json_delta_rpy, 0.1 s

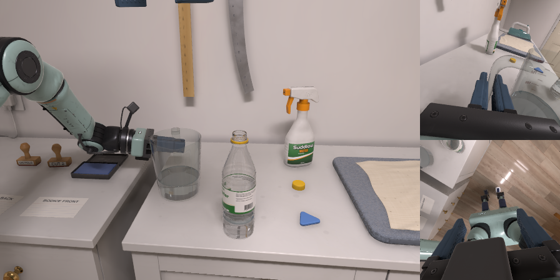R 297 -5 428, 0 0 -100, 0 -100 0, 94. L 548 390 81, 84 -52 -18, -51 -86 6, 13. Camera 162 -247 411, 56 73 -39, 79 -62 -2

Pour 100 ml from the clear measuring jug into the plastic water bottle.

{"left": {"position": {"x": 0.2, "y": -0.2, "z": -0.1}, "grip": 0.00}}
